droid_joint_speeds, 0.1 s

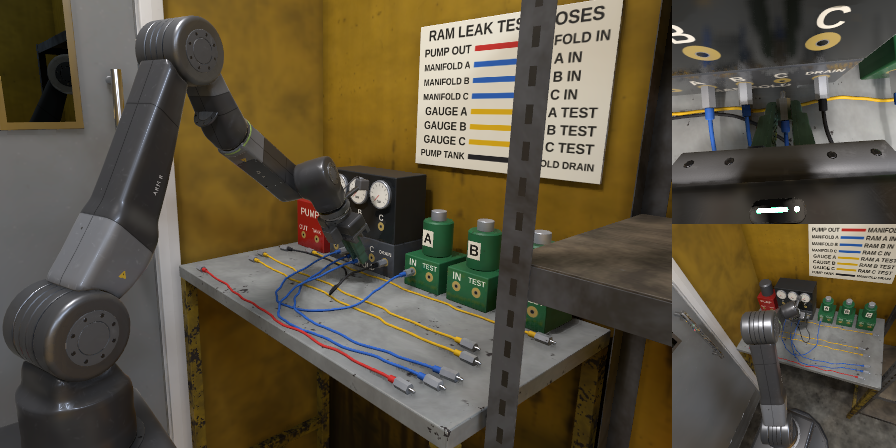R joints -20 37 86 -21 28 34, 674 118 45, 52 1 -85, 3 -100 0, 15. Torso joints 325. Base. Camera -31 -711 376, 59 77 -23, 79 -61 0

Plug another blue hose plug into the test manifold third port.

[0.03, 0.10, -0.17, 0.06, 0.05, -0.09, 1.00, 0.000, 0.000, 0.000, 0.00]
